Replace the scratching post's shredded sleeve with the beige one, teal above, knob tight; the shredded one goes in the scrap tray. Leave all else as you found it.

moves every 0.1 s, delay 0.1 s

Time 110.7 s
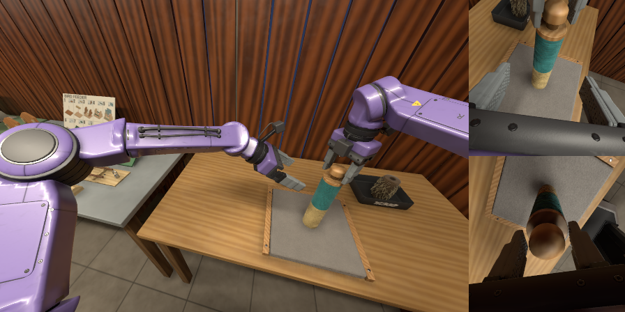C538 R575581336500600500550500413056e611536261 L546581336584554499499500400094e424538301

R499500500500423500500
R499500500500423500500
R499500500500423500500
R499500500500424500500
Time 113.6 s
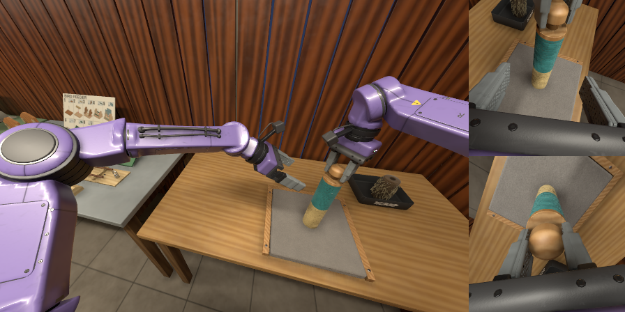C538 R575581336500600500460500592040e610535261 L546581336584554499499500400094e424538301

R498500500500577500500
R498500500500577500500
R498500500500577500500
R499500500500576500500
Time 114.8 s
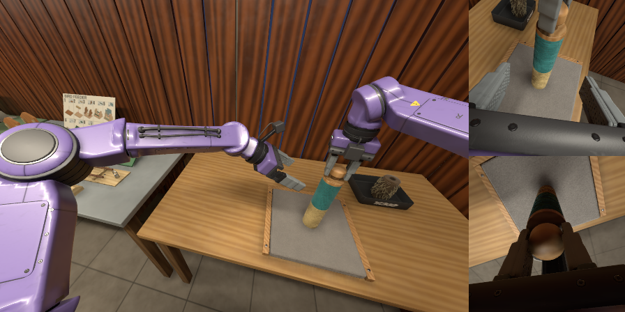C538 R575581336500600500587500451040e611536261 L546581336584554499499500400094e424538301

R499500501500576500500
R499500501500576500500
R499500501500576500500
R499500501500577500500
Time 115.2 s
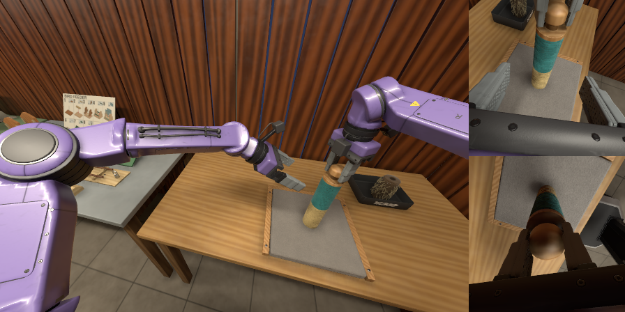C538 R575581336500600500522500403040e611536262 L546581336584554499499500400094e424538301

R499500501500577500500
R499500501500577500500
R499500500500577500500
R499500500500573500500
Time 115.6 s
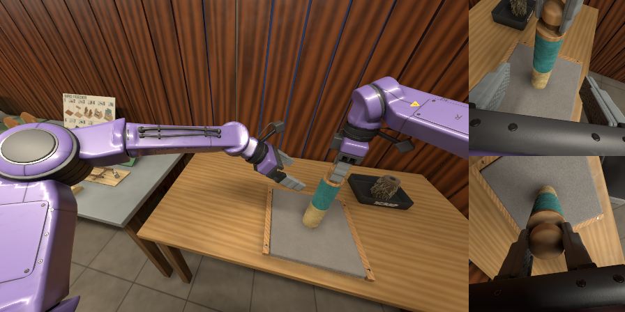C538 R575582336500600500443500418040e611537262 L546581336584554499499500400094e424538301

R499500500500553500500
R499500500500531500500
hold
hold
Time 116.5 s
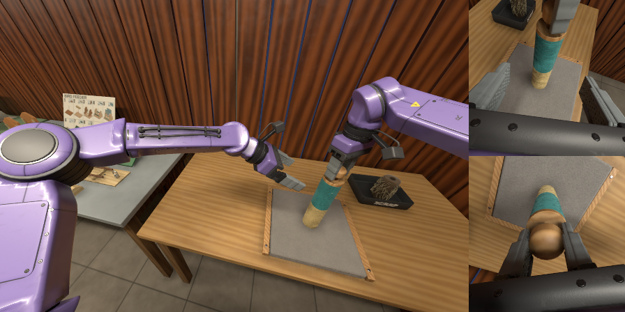C538 R575582336500600500407500463045e612537262 L546581336584554499499500400094e424538301

hold
R499500500500487500500
R499500500500465500500
R499500500500444500500
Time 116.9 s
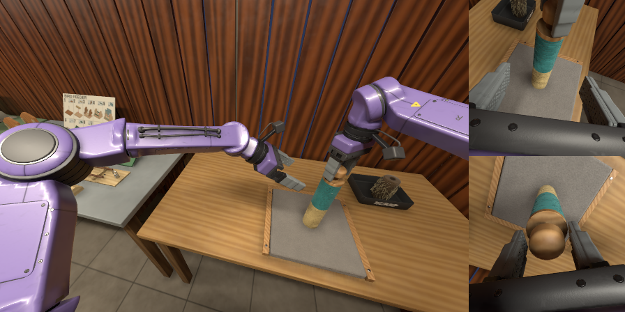C538 R575582336500600500409500458056e612537262 L546581336584554499499500400094e424538301

R498500500500431500500
R498500500500426500500
R498499501501424500500
R499499501501424500500
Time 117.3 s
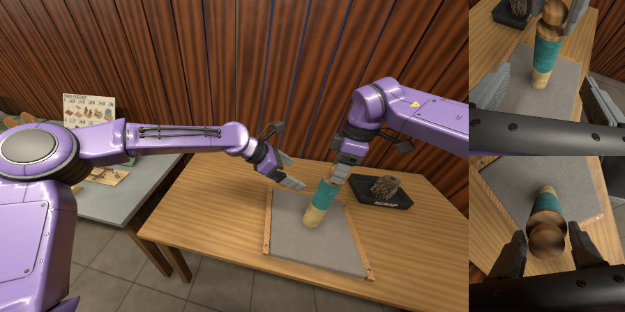C538 R575582336500600499460499408056e611537262 L546581336584554499499500400094e424538301

R499499501501424500500
R499500500500424500500
R499500500500423499500
R499500500500423499500
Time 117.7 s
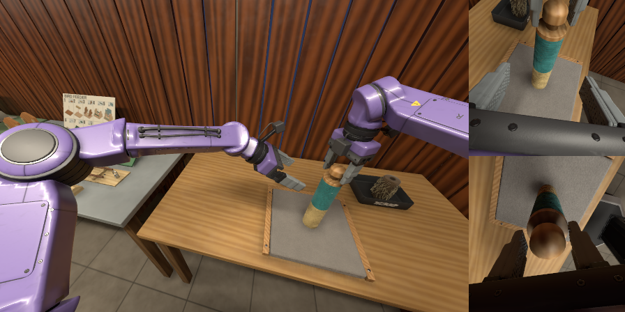C538 R575581336500600500541500409056e611536261 L546581336584554499499500400094e424538301

R499500500500423500500
R499500500500424500500
R499500500500424500500
R499500500500424500500
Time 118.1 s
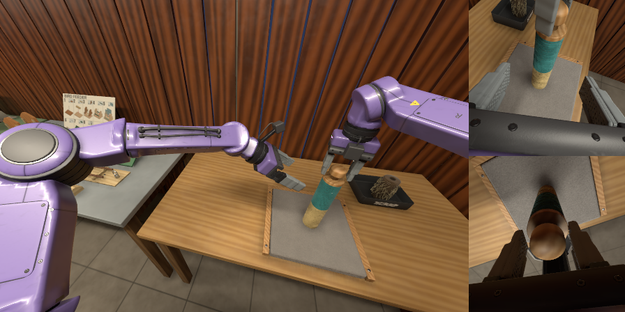C538 R575581336500600500595500469056e611536261 L546581336584554499499500400094e424538301

R499500500500424500500
R499500500500423500500
R499500500500423500500
R499500500500423500500
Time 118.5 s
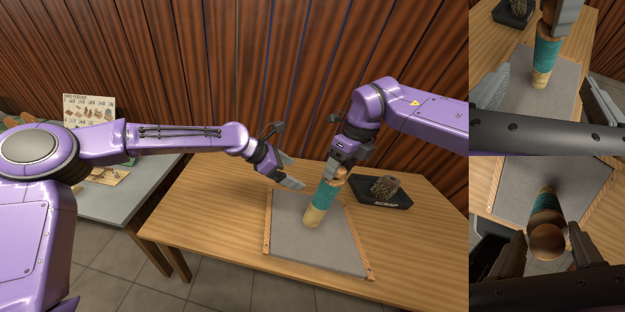C538 R575581336500600500587500549056e610535261 L546581336584554499499500400094e424538301

R499500500500424500500
R499500500500424500500
R499500500500424500500
R499500500500423500500
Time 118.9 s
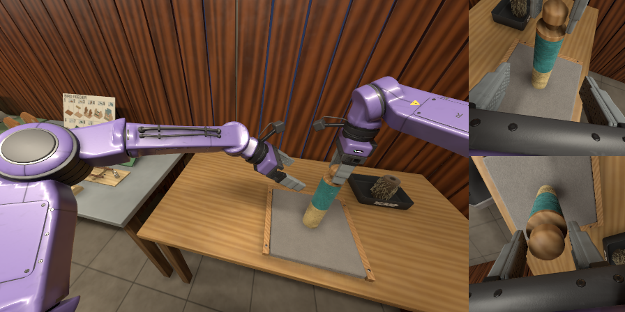C538 R575581336500600500522500597056e610535261 L546581336584554499499500400094e424538301

R499500500500423500500
R499500500500423500500
R499500500500424500500
R499500500500436500500
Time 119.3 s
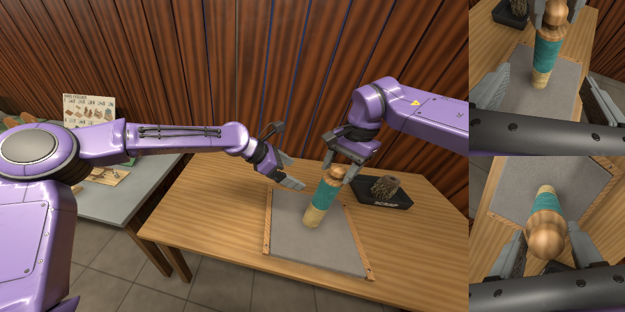C538 R575581336500600500443500582056e610535261 L546581336584554499499500400094e424538301

R499500500500458500500
hold
hold
R499500500500498500460
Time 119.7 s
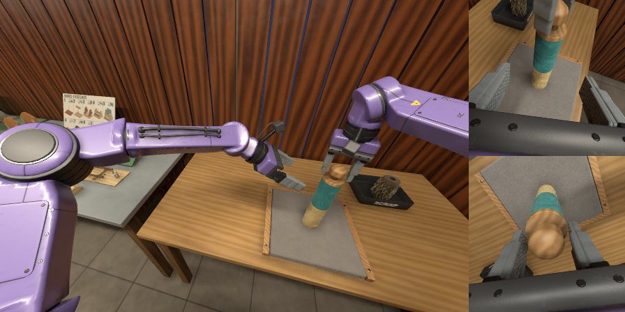C538 R575581336500600500412500548056e610535261 L546581336584554499499500400094e424538301

R499500500500500500460
R499500500500500500460
R498500500500500500490
R498500500500512500490
R499500500500534500490
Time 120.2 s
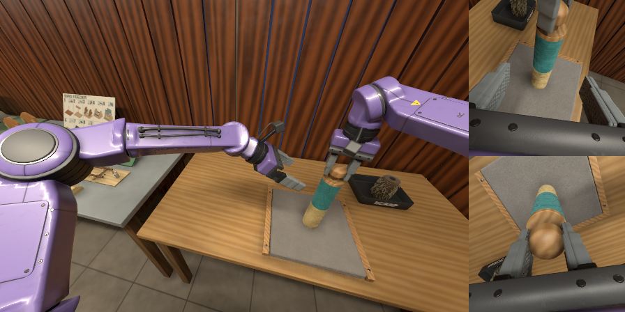C538 R575581336500600500412500547040e610535261 L546581336584554499499500400094e424538301

R499500500500555500500
R498500500500567500500
R498500500500572500500
R498500500500574500500
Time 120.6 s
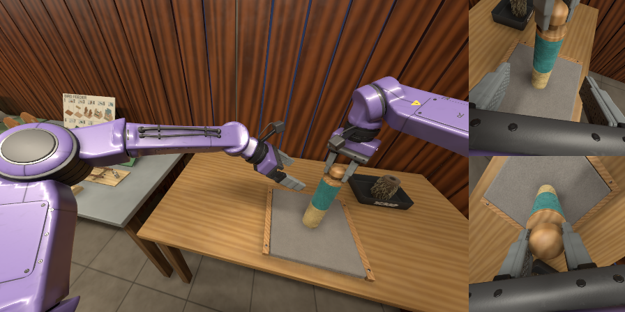C538 R575581336500600500442500581040e610535261 L546581336584554499499500400094e424538301

R498500500500574500500
R498500500500574500500
R498500500500574500500
R498500500500575500500
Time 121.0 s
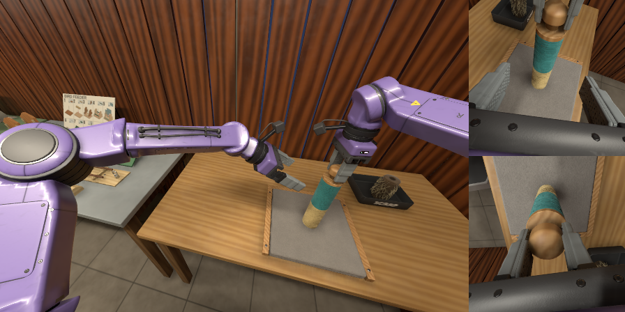C538 R575582336500600500518500598040e610535261 L546581336584554499499500400094e424538301

R498500501500575500500
R498500501500575500500
R498500501500574500500
R498500501500574501500
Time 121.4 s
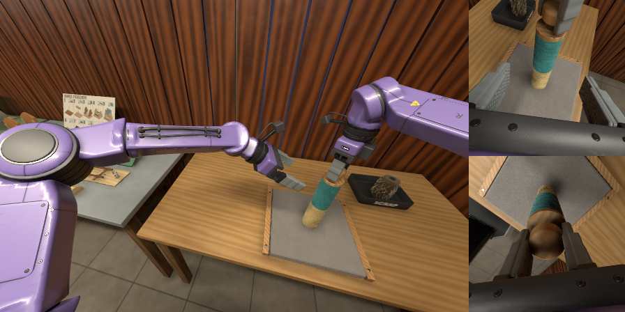C538 R575582336500600500584500555040e610535261 L546581336584554499499500400094e424538301

R499500501500574501500
R499500501500575500500
R499500501500575500500
R499500501500575500500
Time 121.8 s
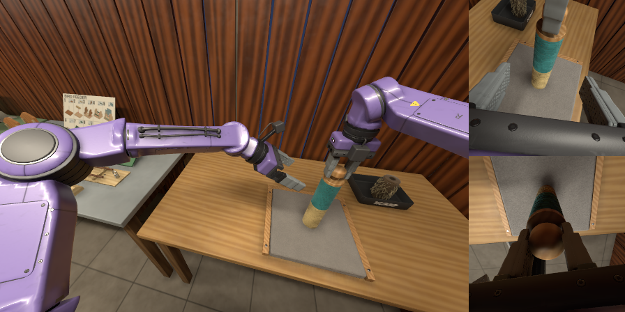C538 R575582336500600500597500478040e611536261 L546581336584554499499500400094e424538301

R499500501500575500500
R499500501500575500500
R499500501500569500500
R499500501500560500500
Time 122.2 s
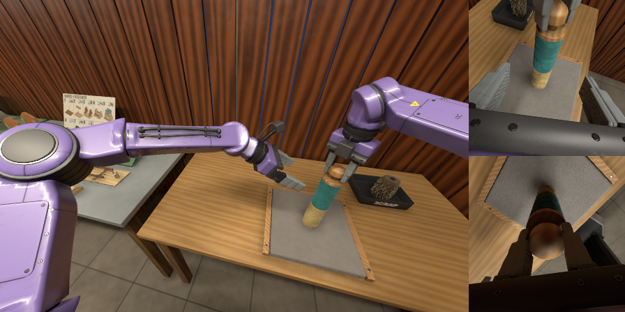C538 R575582336500600500551500414040e611536262 L546581336584554499499500400094e424538301

R499500501500550500500
R499500501500545500500
R499500501500542500500
R499500500500542500500
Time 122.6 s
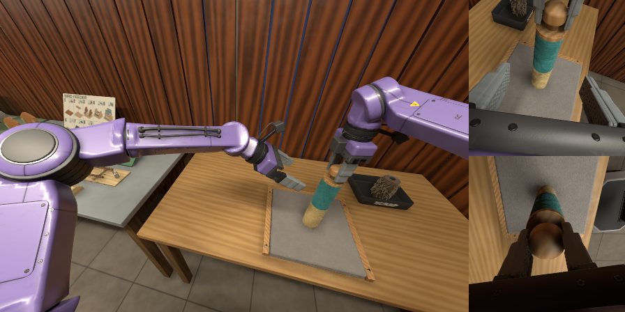C538 R575582336500600500492500400040e611536262 L546581336584554499499500400094e424538301

R499500500500542500500
R499500500500543500500
R499500500500543500500
R499500500500543500500
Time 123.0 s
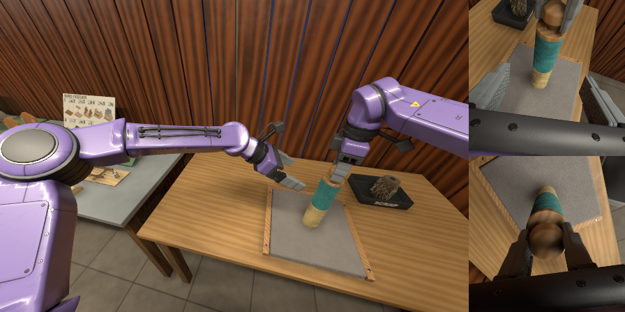C538 R575582336500600500450500413040e611537262 L546581336584554499499500400094e424538301

R499500500500543500500
R499500500500543500500
R499500500500536500500
R499500500500524500500
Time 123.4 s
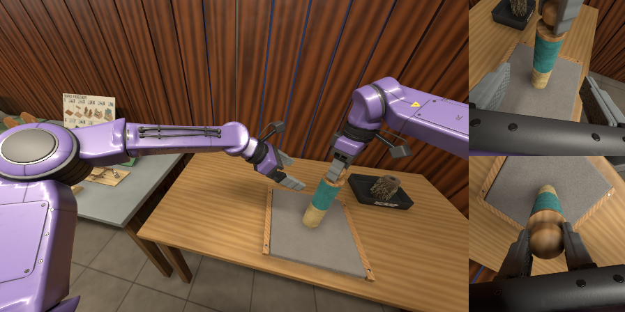C538 R575582336500600500417500444041e612537262 L546581336584554499499500400094e424538301

hold
hold
hold
hold
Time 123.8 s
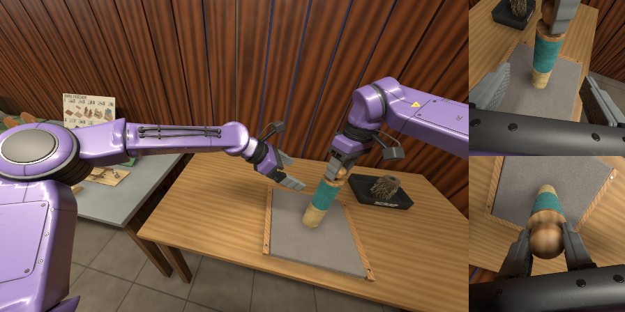C538 R575582336500600500408500461040e612537262 L546581336584554499499500400094e424538301

R499500500500501500540
R499500500500501500540
R499500500500501500540
R499500500500501500516
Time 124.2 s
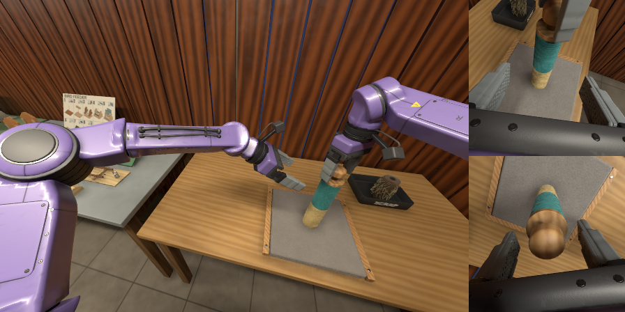C538 R575582336500600500407500462080e612537262 L546581336584554499499500400094e424538301

hold
hold
R499498500
R499488500
R499475500
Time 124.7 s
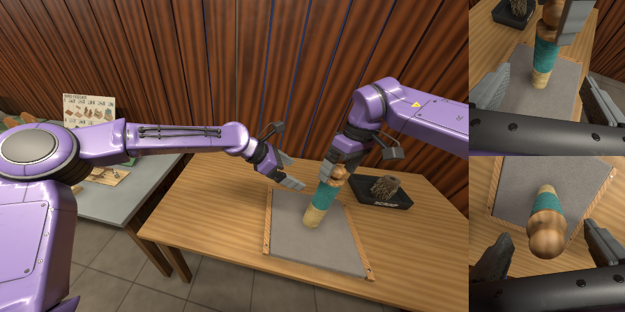C538 R575582336500600500407500463094e612537262 L546581336584554499499500400094e424538301

R498457498
R497445493
R495445478
R494453464
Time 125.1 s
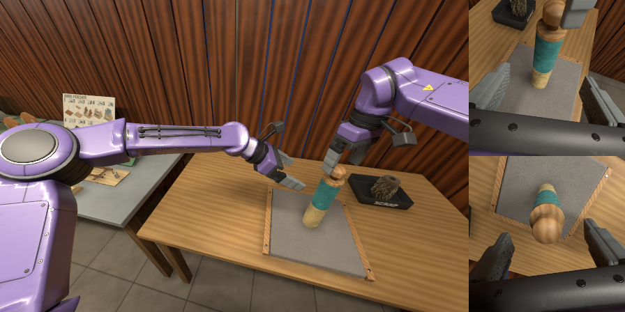C538 R575571335500600500407500463094e608533261 L546581336584554499499500400094e424538301

R494466458
R495478462
R496488475 L499500500
hold
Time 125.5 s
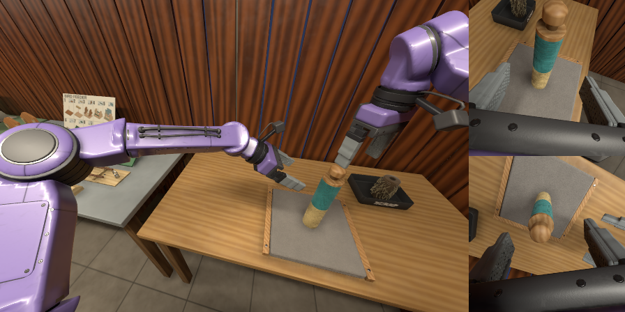C538 R574558324500600501407500463094e609528253 L546581336584554499499500400094e424538301

hold
hold
hold
hold
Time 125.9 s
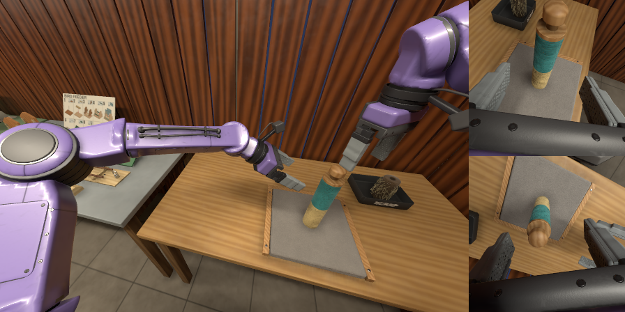C538 R573557321500600500407500463094e610528251 L546581336584554499499500400094e424538301

hold
R499500500
hold
hold
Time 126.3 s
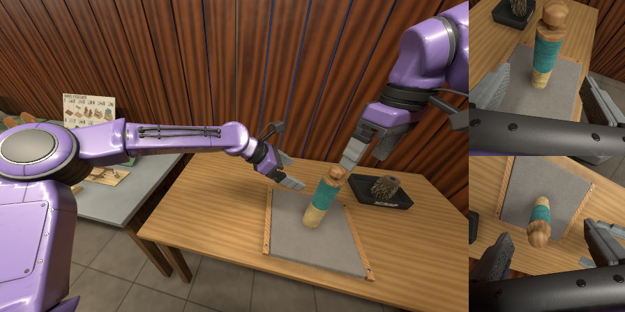C538 R573557321500600500407500463094e610528251 L546581336584554499499500400094e424538301

hold
hold
hold
hold
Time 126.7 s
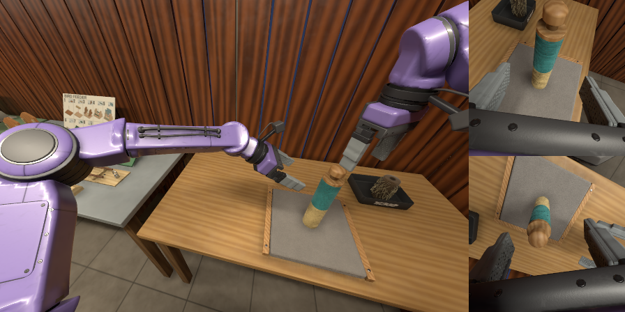C538 R573557321500600500407500463094e610528251 L546581336584554499499500400094e424538301

done
